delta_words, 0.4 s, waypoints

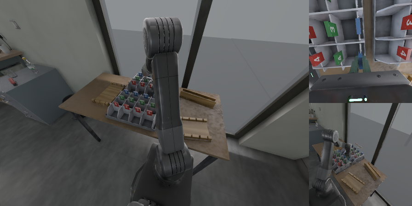R 13 559 624, -1 100 0, 31 0 95, 10. Base. Head 19 46. Camera 690, 0 72 69, 100 0 0

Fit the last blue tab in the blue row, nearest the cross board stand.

R right 1 down 7 away 1 tipright 1 close 10 E500500
